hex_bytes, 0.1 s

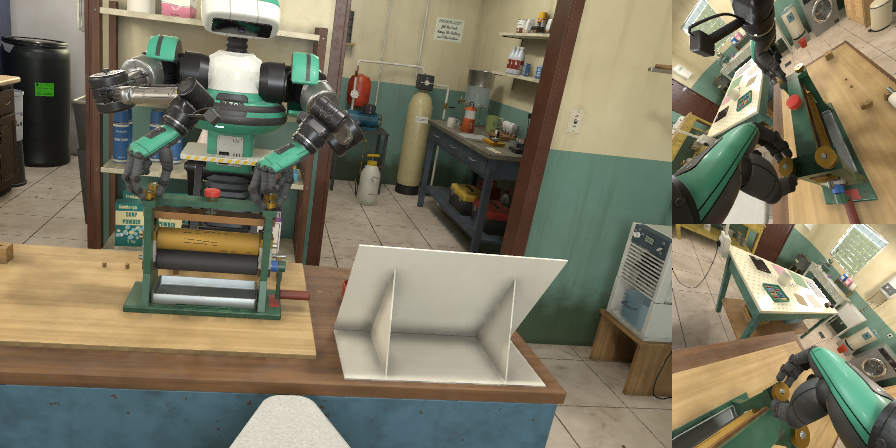R -345 351 1149, 0 100 -2, -74 -1 -67, 25, tips 15 26 124, 23 67 125, 6 64 125, -10 40 66, -21 39 60. L -97 353 1179, 0 100 -1, 92 1 40, 23, tips 15 -27 124, 24 -65 125, 6 -65 125, -10 -40 66, -21 -39 59. Base. Camera 630, 4 31 95, 99 -12 0

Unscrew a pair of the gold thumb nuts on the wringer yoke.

80780180380080861EF0880281C7F08007EB7FC8007EE7FA8008008008008008008038097FF7F57FF61FF2B8027A57D97F38297F380082A7F180080080080D80D7F3800800800
